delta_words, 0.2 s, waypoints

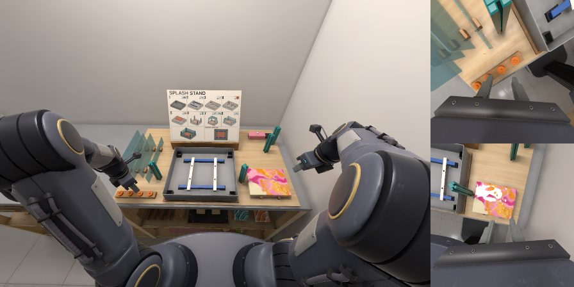R 331 470 309, -6 97 25, 97 0 26, 32. L -374 618 305, 1 100 1, 75 0 -66, 42. Base. Head 0 47. Camera 730, 0 73 68, 100 0 0

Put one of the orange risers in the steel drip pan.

R right 0 L left 2 down 4 cw 1 B500500500
